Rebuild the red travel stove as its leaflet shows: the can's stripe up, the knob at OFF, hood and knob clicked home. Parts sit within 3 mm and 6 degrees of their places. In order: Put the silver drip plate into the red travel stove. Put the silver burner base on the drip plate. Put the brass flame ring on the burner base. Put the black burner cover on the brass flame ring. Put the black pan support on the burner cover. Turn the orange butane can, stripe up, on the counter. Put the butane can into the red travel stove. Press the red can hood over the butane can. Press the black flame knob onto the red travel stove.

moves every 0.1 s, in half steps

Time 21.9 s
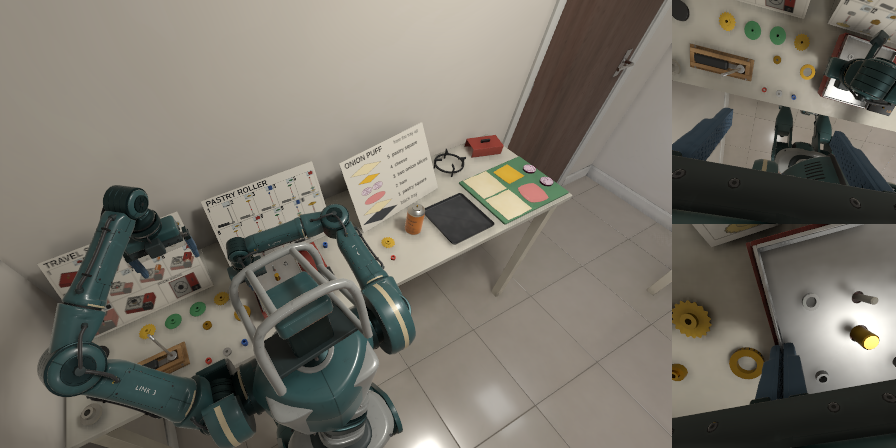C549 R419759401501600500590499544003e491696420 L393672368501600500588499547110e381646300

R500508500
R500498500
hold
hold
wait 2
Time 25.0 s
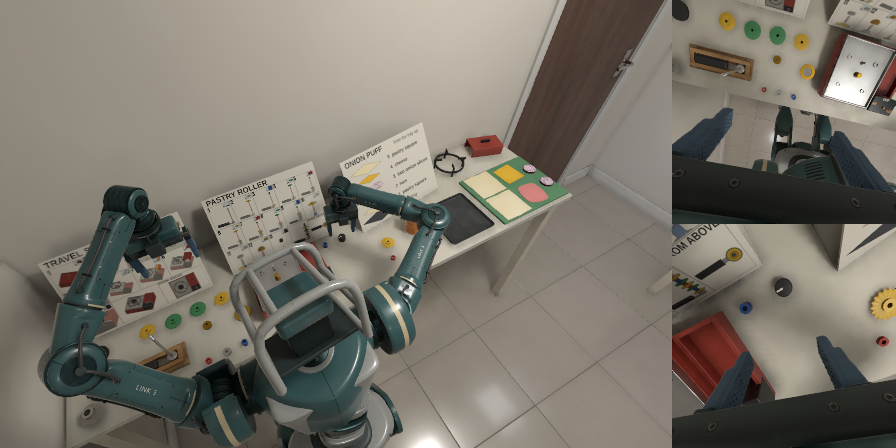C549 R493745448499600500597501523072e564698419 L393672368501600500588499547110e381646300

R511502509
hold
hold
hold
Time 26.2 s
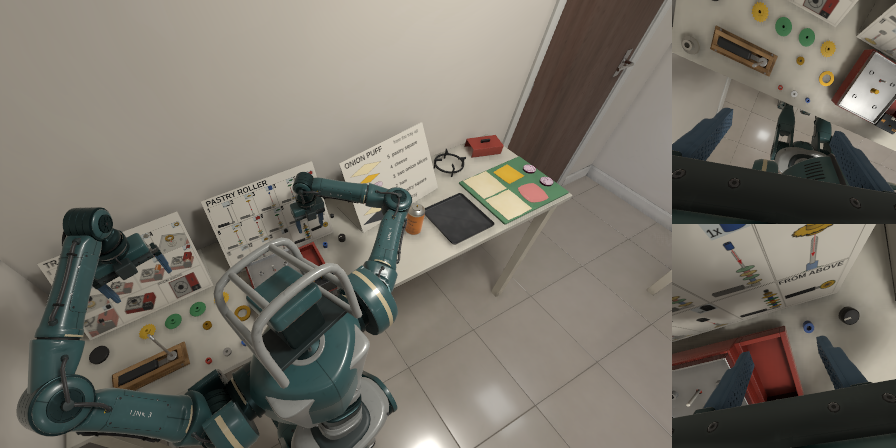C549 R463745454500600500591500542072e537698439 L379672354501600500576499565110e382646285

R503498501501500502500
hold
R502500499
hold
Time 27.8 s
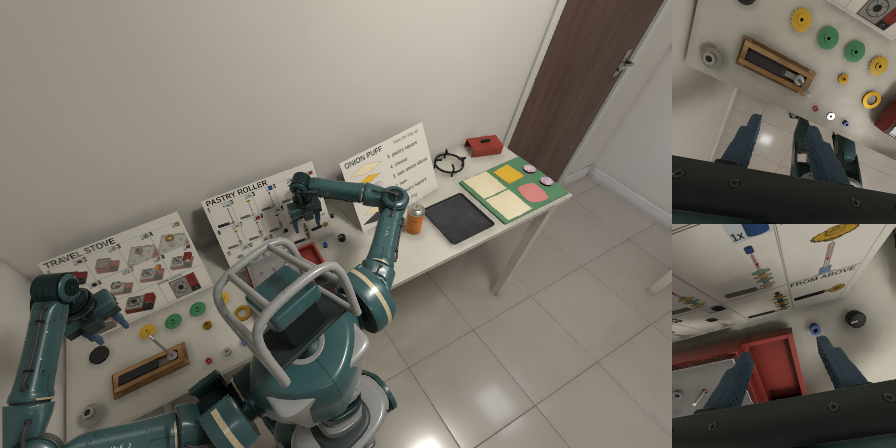C549 R462745454500600500590500543072e536698439 L352703336501600500576499565050e363672268

L420568446e487558454
L422566447e485566461
L422568447499498503500e487568466
L422572445
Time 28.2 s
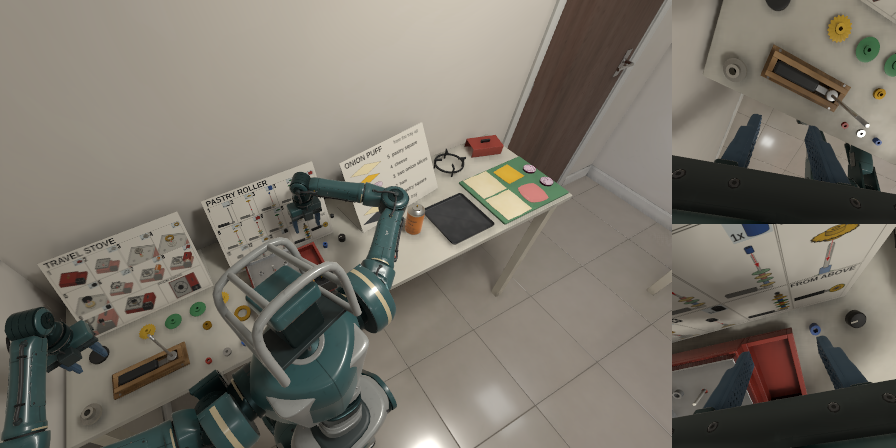C549 R462745454500600500590500543072e536698439 L335718324501600500575499566050e360686259

L426572446
L429574449501498502500
L430580453
L436586455498498501500
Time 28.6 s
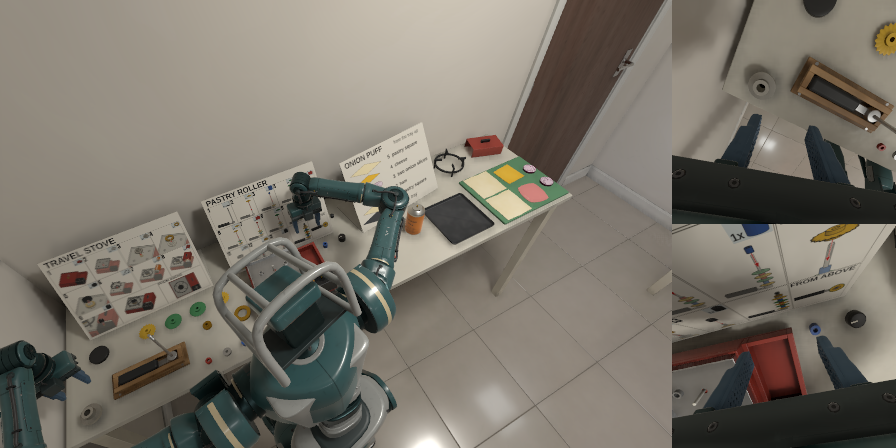C549 R462745454500600500590500543072e536698439 L320735313501600500574499567050e360697253

L443590459498498501500
L456586468501498502500
L470576478501498502500
L484560488
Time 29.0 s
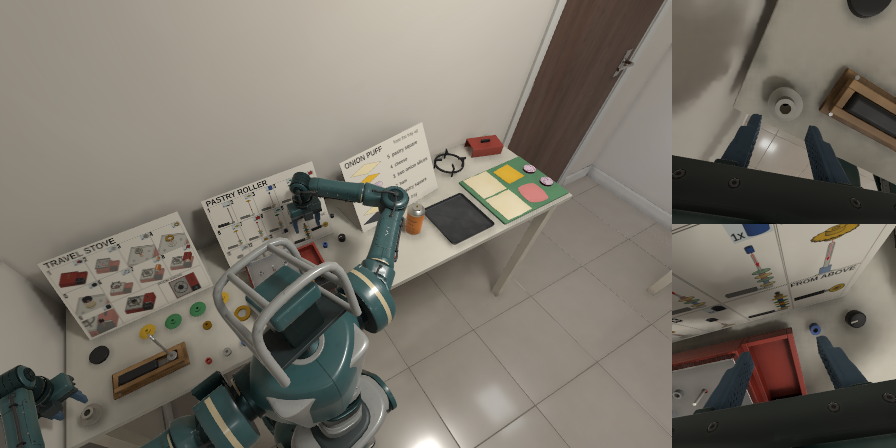C549 R462745454500600500590500543072e536698439 L312752306500600500573500568050e361703251

L494542495
L498524501e497512499
L500514500
L500508500
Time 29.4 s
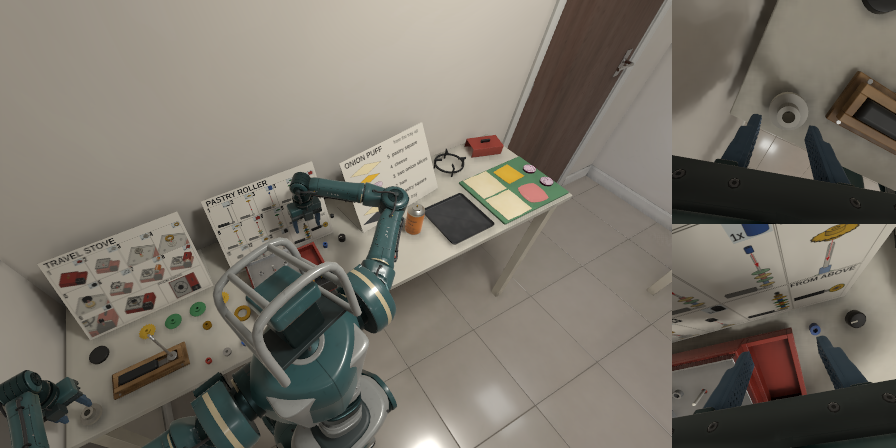C549 R462745454500600500590500543072e536698439 L311757306500600500573500568050e361706250

hold
hold
hold
L504520505
L509540508
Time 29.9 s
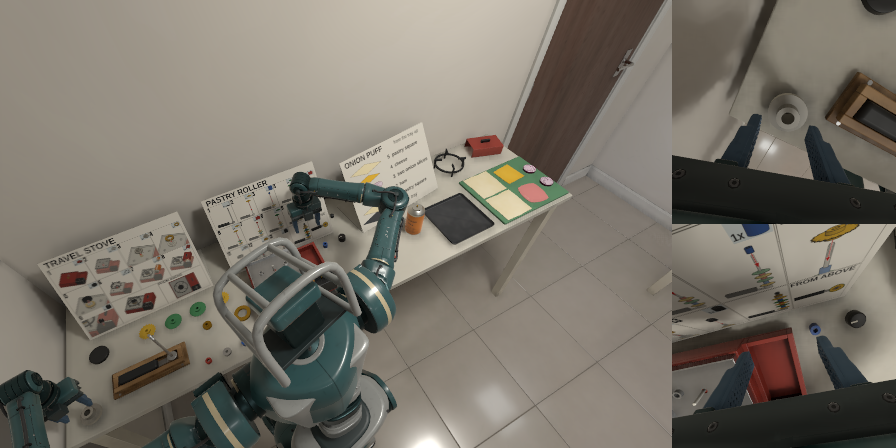C549 R462745454500600500590500543072e536698439 L312759306500600500573500568050e361706250

L506544505
L501536502
L500524500
L500514500
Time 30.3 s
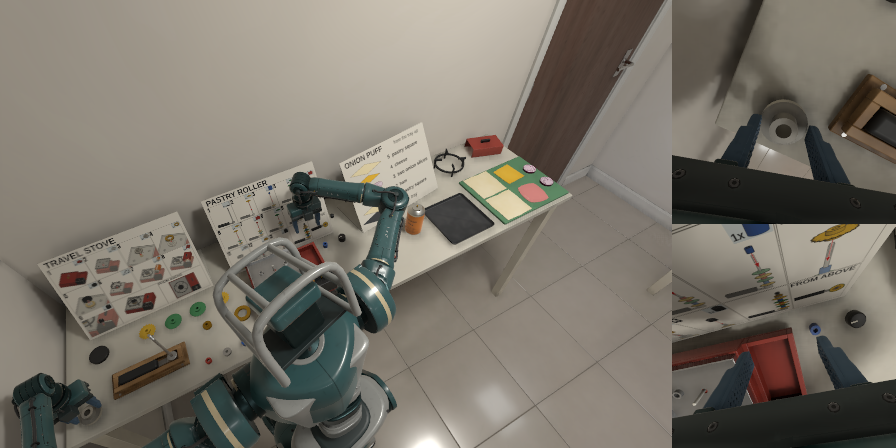C549 R462745454500600500590500543072e536698439 L312767307500600500573500568050e361707250

hold
L500502500
L500500500500500500460
L500500500500500500460
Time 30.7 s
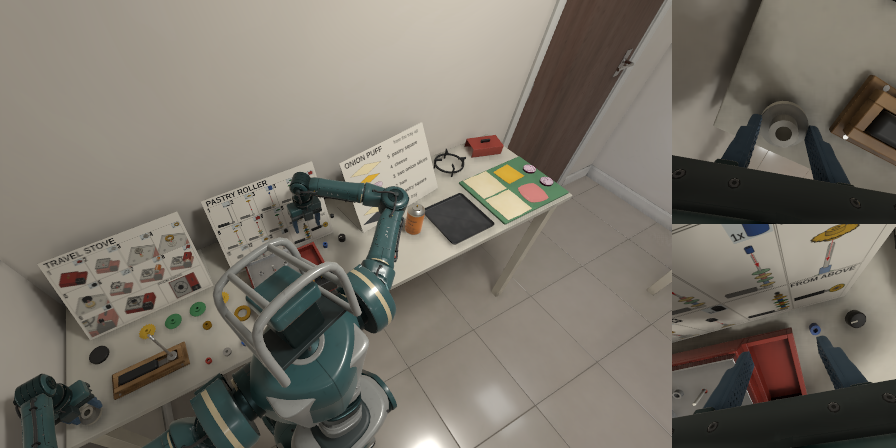C549 R462745454500600500590500543072e536698439 L312768307500600500573500568050e361707250

L500500500500500500460
L500500500500500500463
hold
hold
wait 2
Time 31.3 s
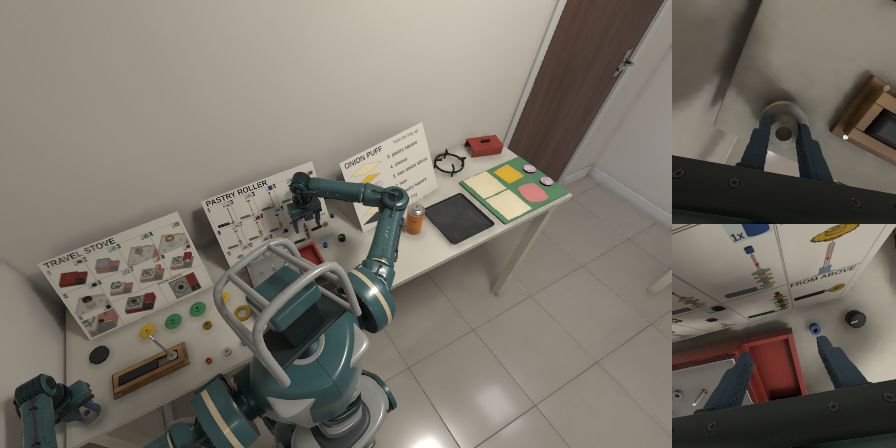C549 R462745454500600500590500543072e536698439 L312768307500600500573500568028e361707250

L504478501
L508454504
L520428510
L533410519
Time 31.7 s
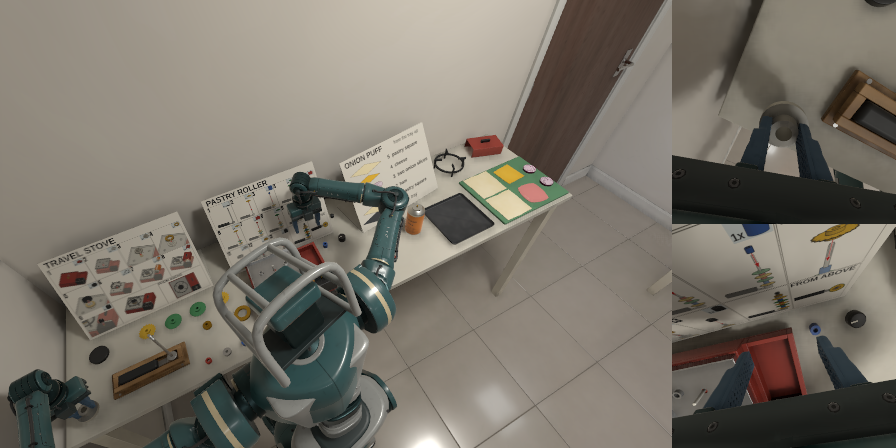C549 R462745454500600500590500543072e536698439 L314761308500600500573500569028e361706250

L546400525
L555400533
L560404538
L564406543
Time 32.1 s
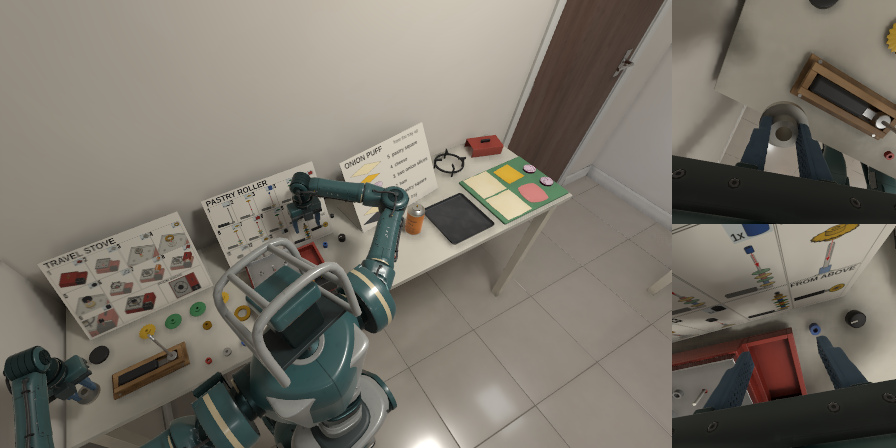C549 R462745454500600500590500543072e536698439 L325738315499600500573501568028e360703252

L570412547
L575418552e491452532
L578428555
L582434560
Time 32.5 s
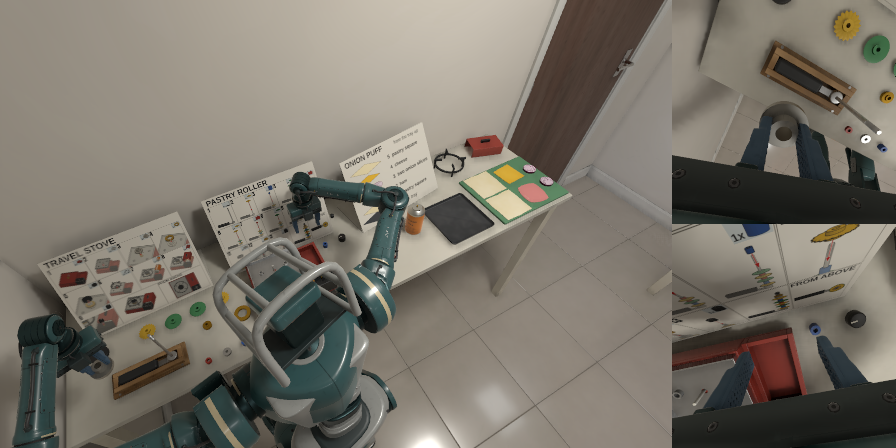C549 R462745454500600500590500543072e536698439 L341720326499600500573501568028e358693259

L586444565
L589452568502500499500e498444553
L592464572e504442558
L593472573e506444565
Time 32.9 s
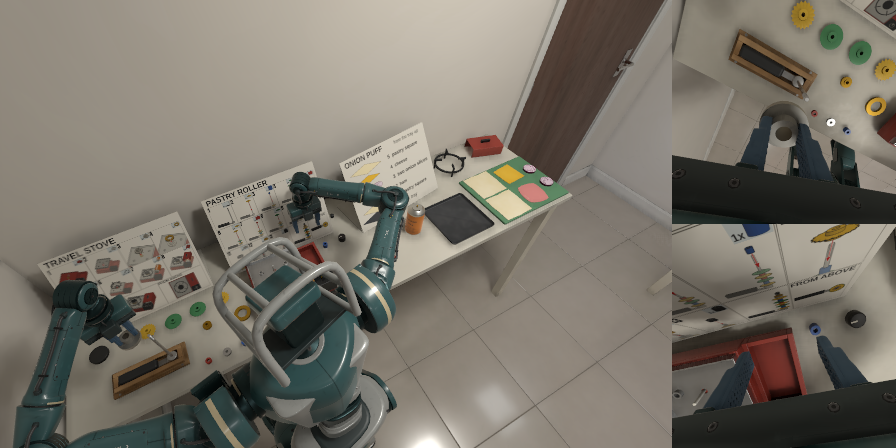C549 R462745454500600500590500543072e536698439 L360709340499600500573501568028e357681271

L593482575e508448571
L594492577e512450576
L594502579e517454581
L592510580e520460584
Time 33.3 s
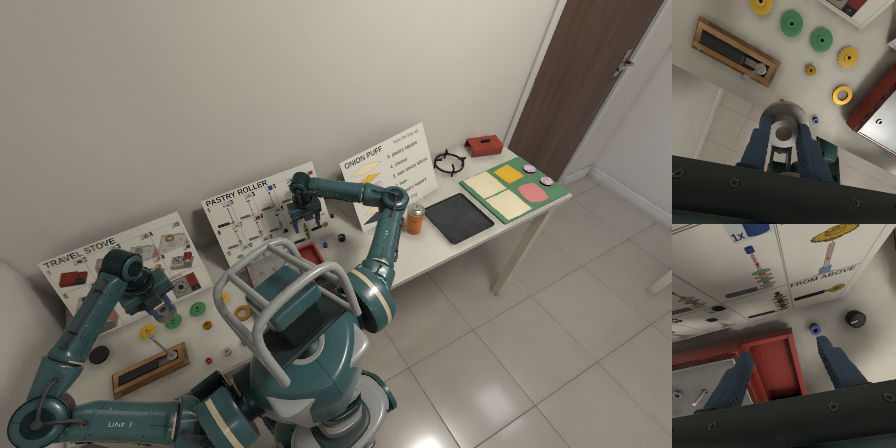C549 R462745454500600500590500543072e536698439 L380707357499600499573501568028e360670287

L591518580e523466587
L590526578e528472590
L588534579501502497500e533480592
L586538580e536488594
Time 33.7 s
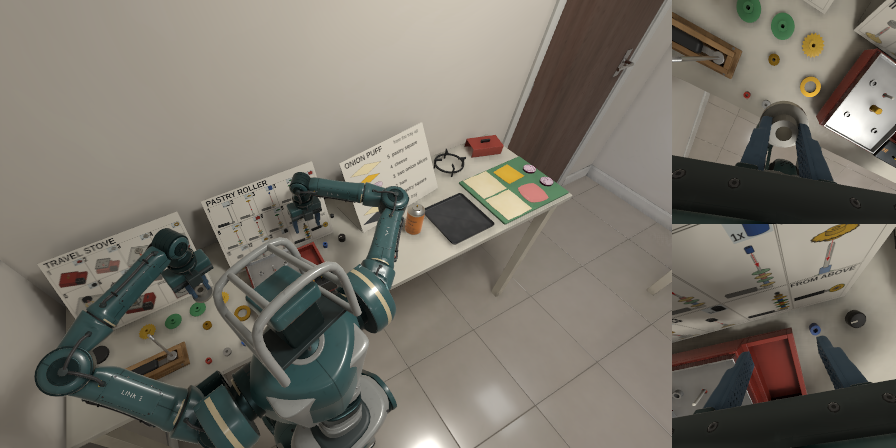C549 R462745454500600500590500543072e536698439 L396711371499600499573501568028e366663307

L584546578e540496594
L583550576502502499500e544502593
L580556575e548510592
L577558576502502499500e549516589
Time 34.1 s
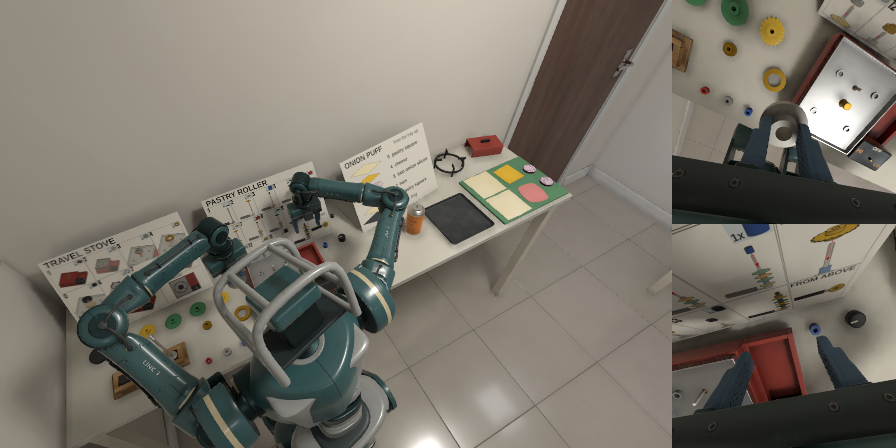C549 R462745454500600500590500543072e536698439 L416722390499600499574501567028e376663328

L574564573e552524586
L570566570502502499500e554530579
L562562562504504499500e551532568
L550554551e542530554
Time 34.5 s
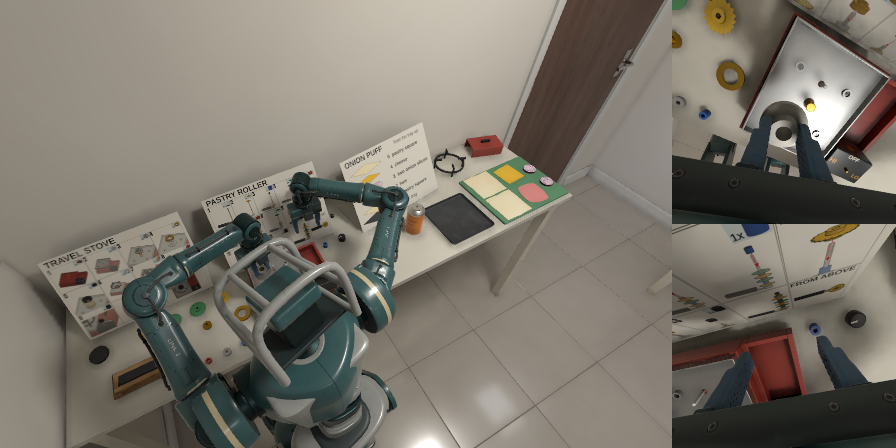C549 R462745454500600500590500543072e536698439 L431736404500600499575501566028e387669345

L535540537502502499500e533524538
L521528525
L511516515
L507508508
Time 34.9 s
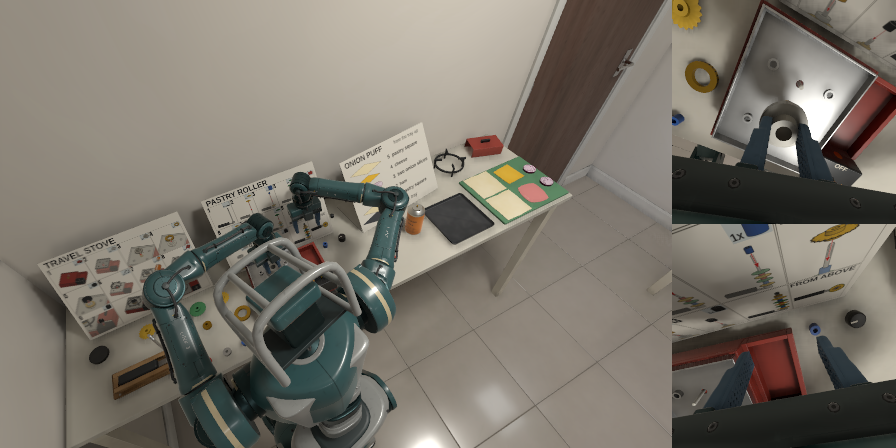C549 R462745454500600500590500543072e536698439 L437742410500600500576501565028e393673351

L503504503
hold
hold
hold
L500502500
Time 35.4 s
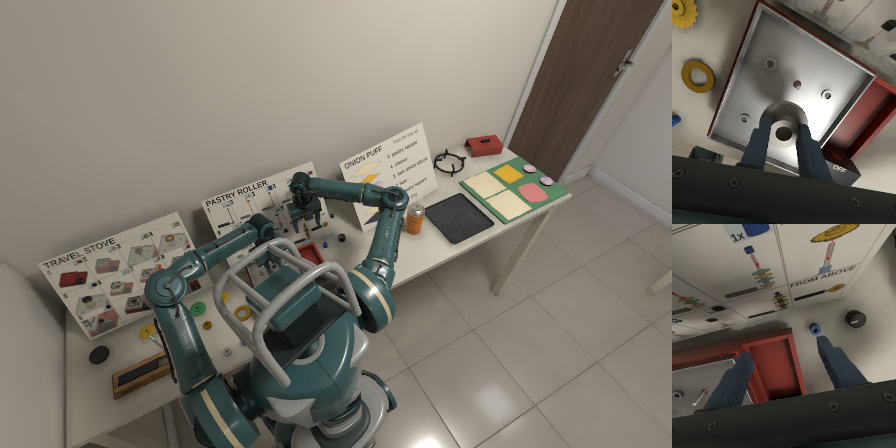C549 R462745454500600500590500543072e536698439 L437743410500600500576500565028e393674352

L499504503
L499508503
L498508501499500498500
L498508501
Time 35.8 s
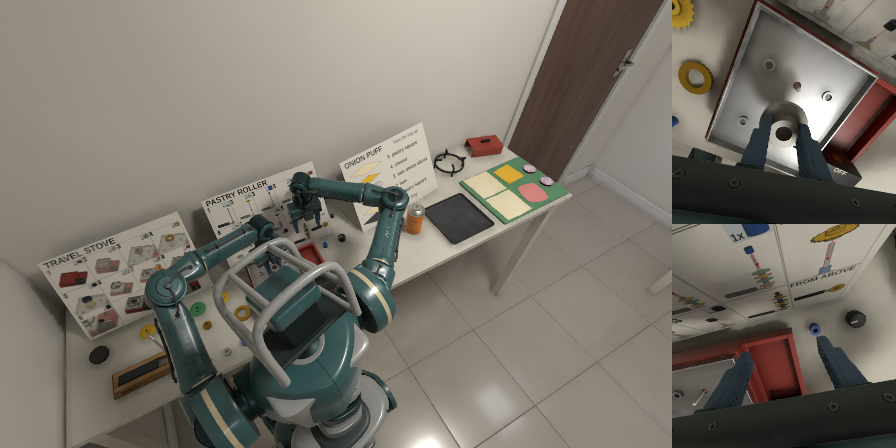C549 R462745454500600500590500543072e536698439 L437744411501600500576500565028e393675352

L498508501
L498508501
L500508500
L500510500
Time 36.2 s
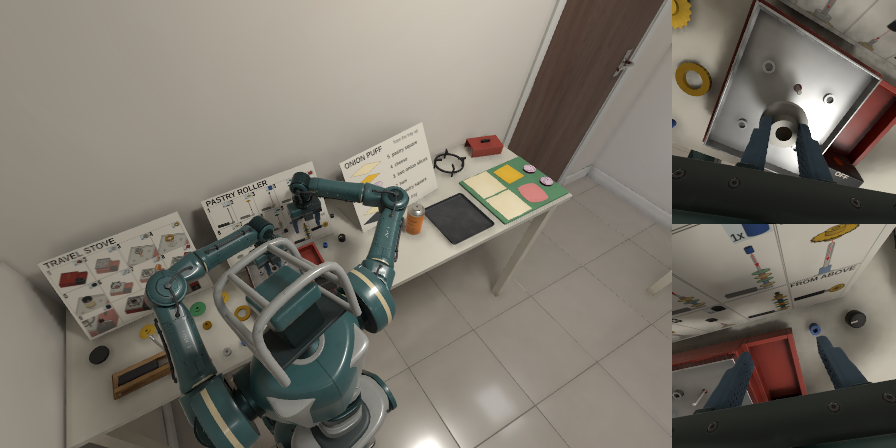C549 R462745454500600500590500543072e536698439 L437746411501600500576500565028e392676352

L500510500
L500510500
L500510500
L500510500
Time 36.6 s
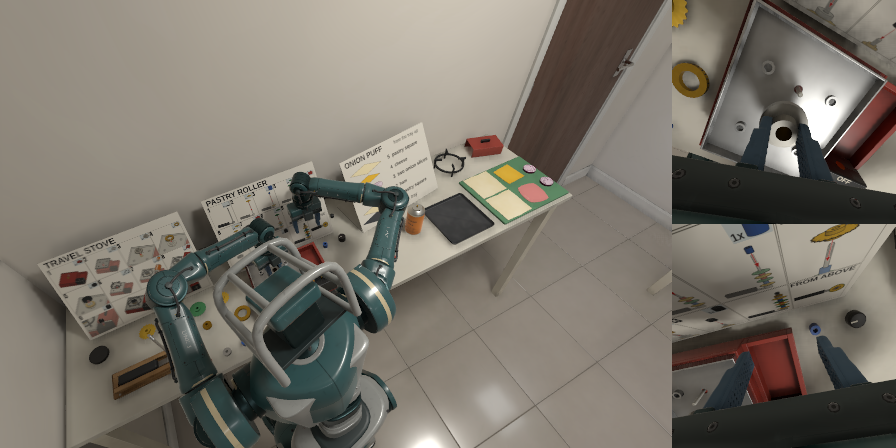C549 R462745454500600500590500543072e536698439 L437749411501600500576500565028e392677353

L500510500
L500510500
L500508500
L500508500
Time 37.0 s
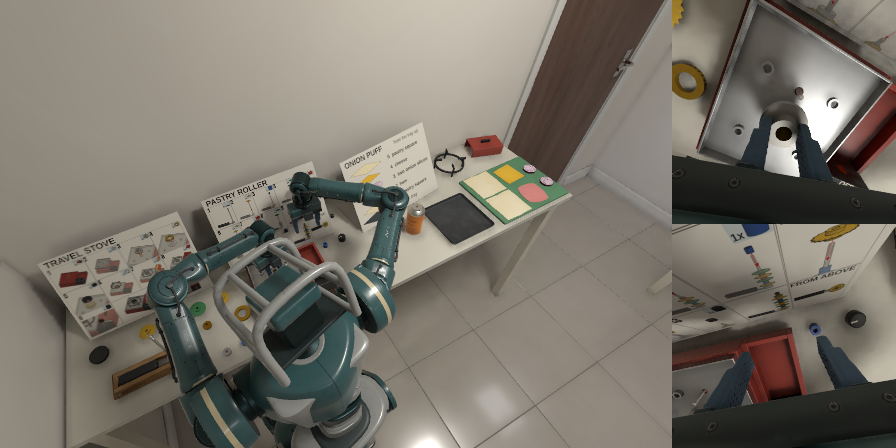C549 R462745454500600500590500543072e536698439 L437751411501600500576500565028e392678353

L500510500
L500510500
L500510500
L500510500
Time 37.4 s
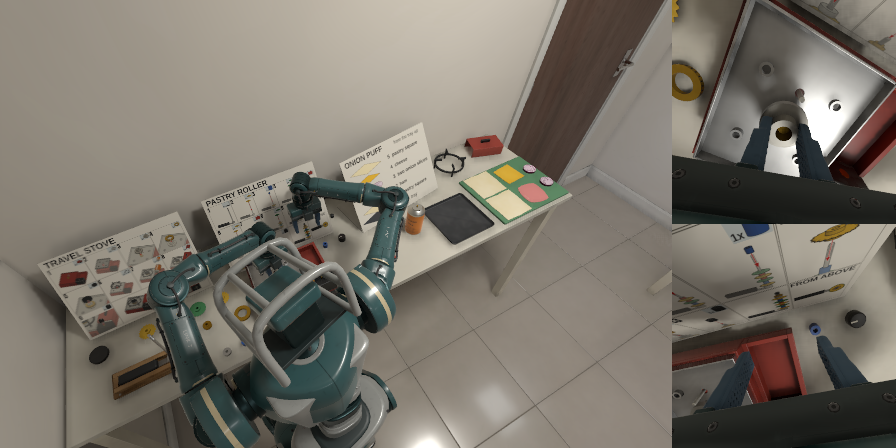C549 R462745454500600500590500543072e536698439 L437753411501600500576500565028e392679354

L500510500
L500500500
hold
hold
hold
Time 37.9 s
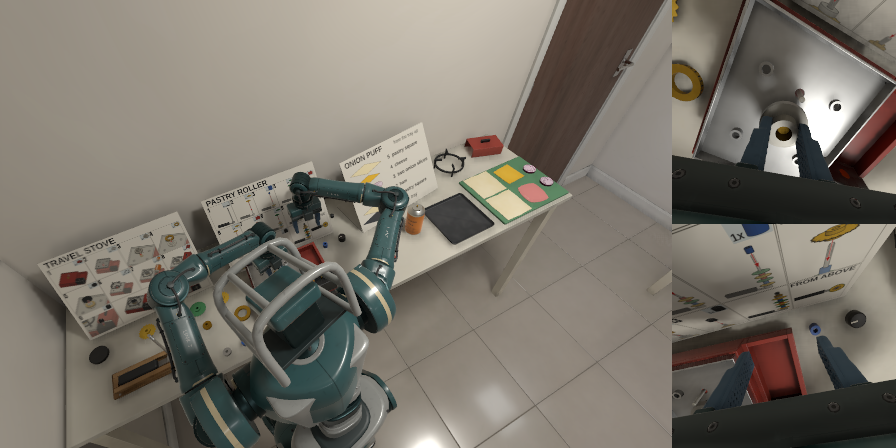C549 R462745454500600500590500543072e536698439 L437753411501600500576500565028e392679354

hold
hold
L500500500500500500514
hold
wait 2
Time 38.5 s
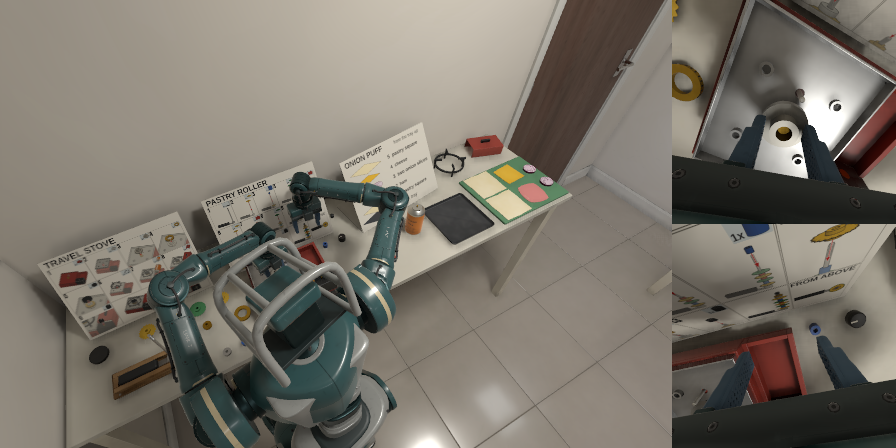C549 R462745454500600500590500543072e536698439 L437753411501600500576500565042e392679354

L500496500
L500478500
L497464499
L481466491502502499500
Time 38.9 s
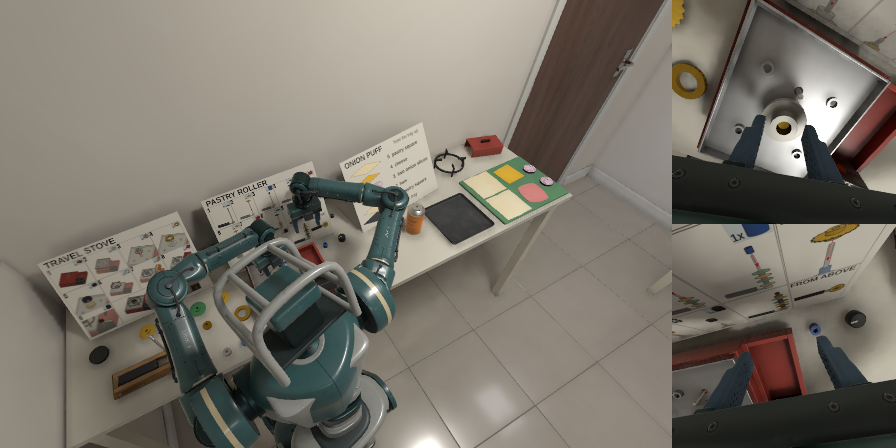C549 R462745454500600500590500543072e536698439 L436749411501600500576500565042e392677353

R496500495 L459476484500506500500
R480500477500496500500 L428480472500514500500
R461498456500488500500 L404480463500520500533e431490442
R440494431500464500500 L392482457500522500500e428492433
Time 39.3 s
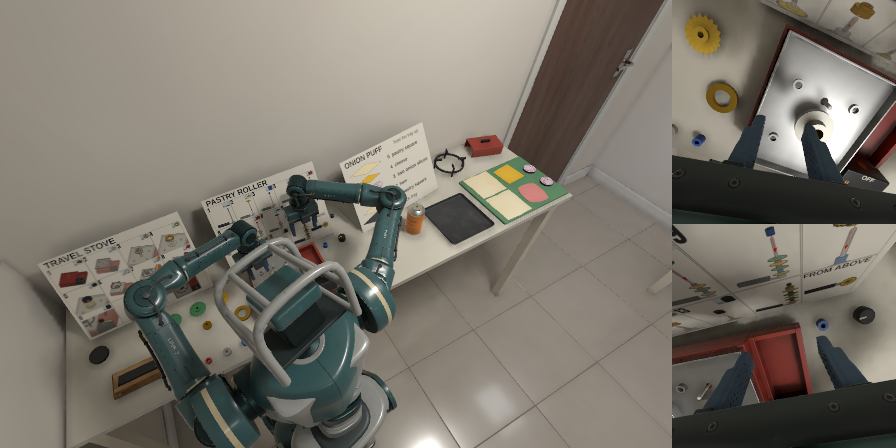C549 R458745450499600500588500547072e533697440 L422744405501600501581499558046e380675344

R428492412500442500500 L389486455498524501500e431500429
R424490405500436500500 L387488456498524501500e437506428
R421486403500440500500 L389486455501522502500
R421482403500442500500 L391486455501522502500
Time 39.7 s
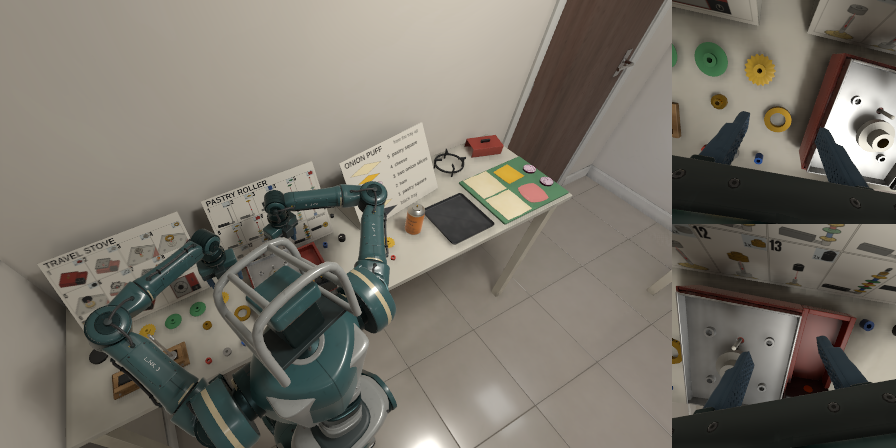C549 R443743430500600500560500580072e517694442 L399741395501600501590499543075e366676328

R421484403500446500500e401480493 L389488455498522501500
R421486403500456500500e398474484 L389490455498522501500
R421488403500470500500 L389492455499524503500
R421494403500484500500 L391492455499528503500e474516437
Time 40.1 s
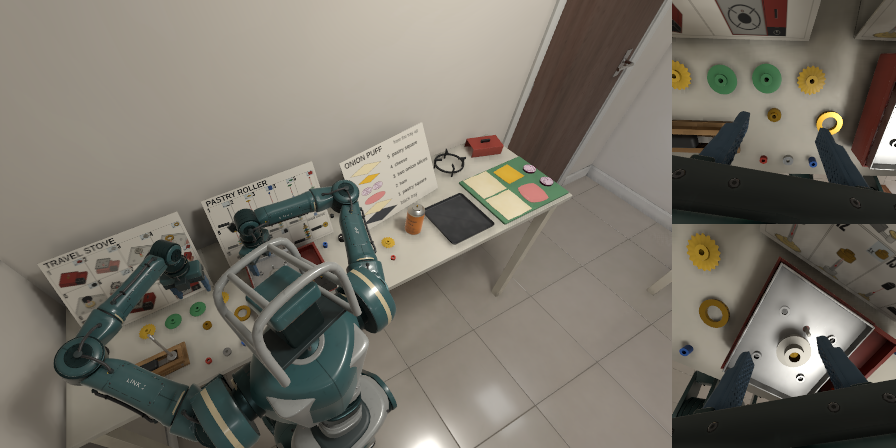C549 R428740411500600501533499594072e495689439 L378739386501600500596499529075e358680312

R424506405 L394492456501530502500e479514442
R430532413 L406494463500528500500e485514452
R438556423 L425494467498526501500
R454576447 L447496477499520503500
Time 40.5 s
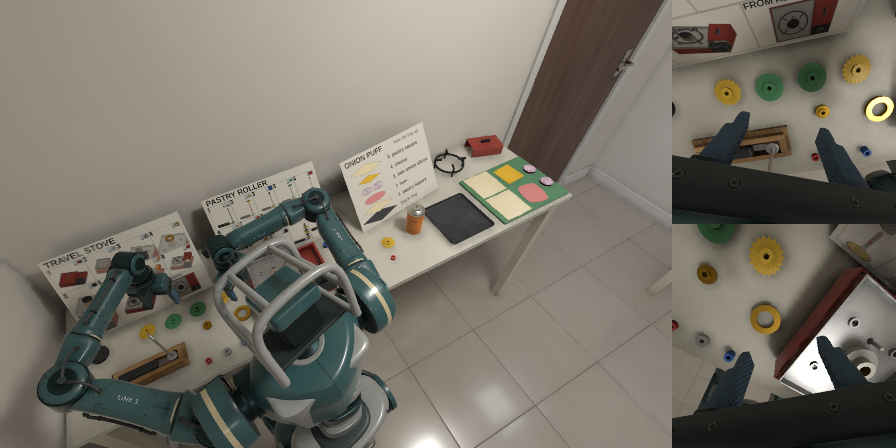C549 R411746389501600501529499596072e474690430 L355737376501600500600499506075e354683301

R471582469 L466498486501514502500
R487570485 L481500493500508500500
R496550495 L489500497
R500532500 L495500497
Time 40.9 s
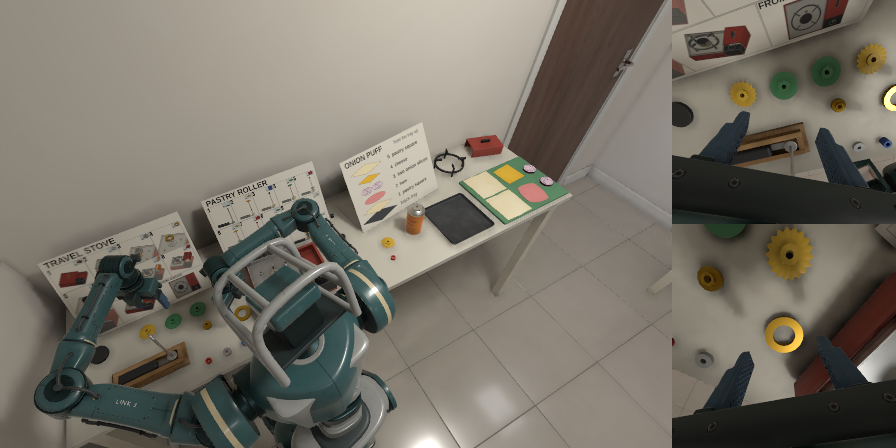C549 R407760384500600500529500596072e468698428 L350737374501600500600499499075e353685299

R501518502
hold
R500502500
hold
hold
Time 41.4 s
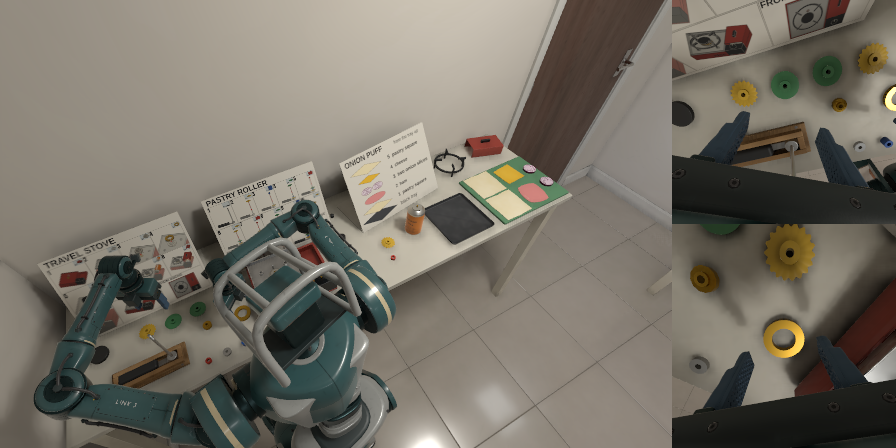C549 R407763385500600500529500596072e468699428 L349737374500600500600500499075e353685299

R502522499
R503544497
R503550497
R500540500
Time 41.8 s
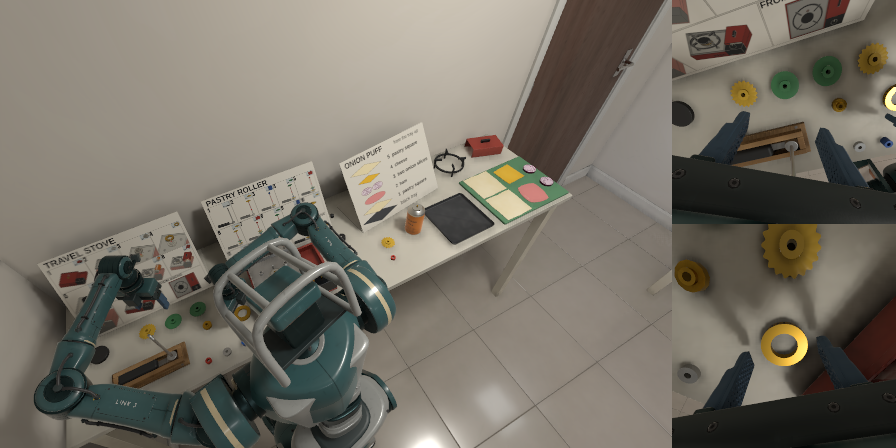C549 R408770384500600500529500596072e468703428 L349737374500600500600500499075e353685299

R500526500
R500516500
R500508500
hold
